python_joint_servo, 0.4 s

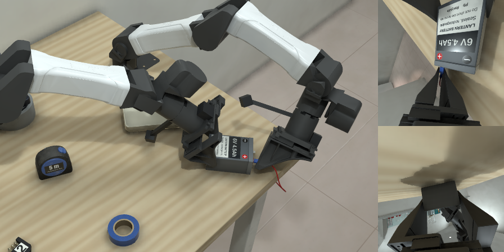R joints 59 55 58 17 105 17, 419 236 30, 61 50 -61, -60 80 6, 71. L joints -12 59 48 77 50 11, 518 277 33, 9 -63 -77, -38 69 -61, 8. Camera 874 -410 921, -44 54 -72, 73 68 6
right.servo_j([1.031, 0.958, 1.015, 0.288, 1.839, 0.288])
right.gripper.move(0.071)
left.servo_j([-0.205, 1.028, 0.831, 1.340, 0.877, 0.200])
left.gripper.move(0.008)

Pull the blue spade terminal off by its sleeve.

right.servo_j([1.032, 0.958, 1.015, 0.289, 1.839, 0.278])
right.gripper.move(0.066)
left.servo_j([-0.224, 0.826, 1.200, 1.010, 0.885, 0.419])
left.gripper.move(0.003)
